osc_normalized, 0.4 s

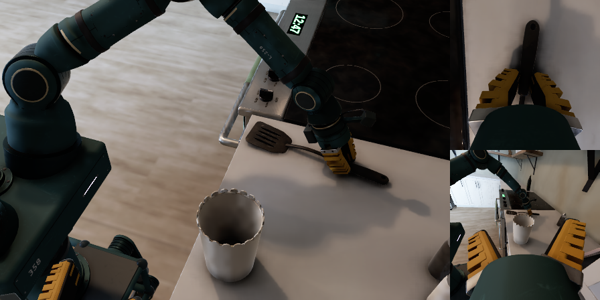R 462 -226 280, 28 96 -7, 92 -25 30, 87. L 708 305 19, 50 -7 -87, -14 -99 0, 16. Camera 678 -423 798, -22 64 -74, 95 33 0

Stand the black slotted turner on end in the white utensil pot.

[0.000, 0.000, 0.000, 0.000, 0.000, 0.000, -1.00, -0.017, -0.057, 0.491, 0.029, -0.147, 0.073, 0.83]
